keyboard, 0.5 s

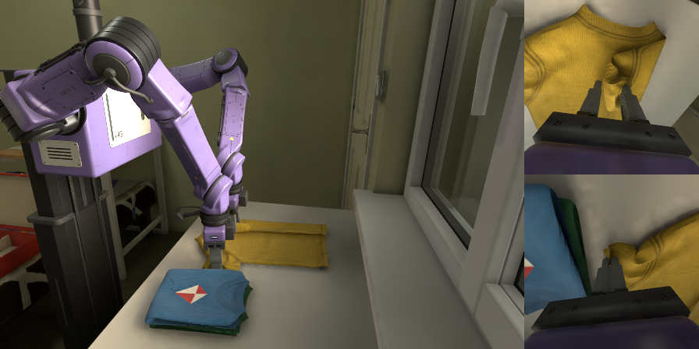R -111 484 688, 0 100 0, -9 0 100, 4. L -83 464 865, 3 99 17, 14 -17 98, 36. Base. Camera 1258, 0 33 94, 100 -1 0

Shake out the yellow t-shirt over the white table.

R> x4 L> a1 f1 s11 k8 j1
